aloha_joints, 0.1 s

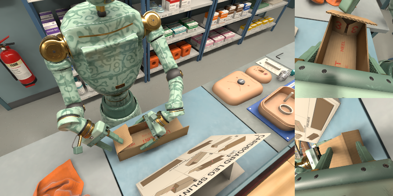R joints 26 5 3 121 86 -128 -93, 506 -164 90, 45 54 -71, -22 -70 -67, 63. L joints 50 11 -41 83 105 -90 -30, 505 -53 56, -9 -81 -58, -99 12 0, 106. Torso joints 280. Base. Camera 835 -177 722, -58 31 -75, 48 88 -2
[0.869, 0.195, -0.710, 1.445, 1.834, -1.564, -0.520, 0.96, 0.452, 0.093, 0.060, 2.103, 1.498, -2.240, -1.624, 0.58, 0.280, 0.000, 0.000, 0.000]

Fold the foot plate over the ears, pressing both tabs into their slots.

[0.852, 0.189, -0.706, 1.439, 1.817, -1.549, -0.545, 0.91, 0.431, 0.056, 0.018, 2.131, 1.386, -2.204, -1.791, 0.58, 0.280, 0.000, 0.000, 0.000]
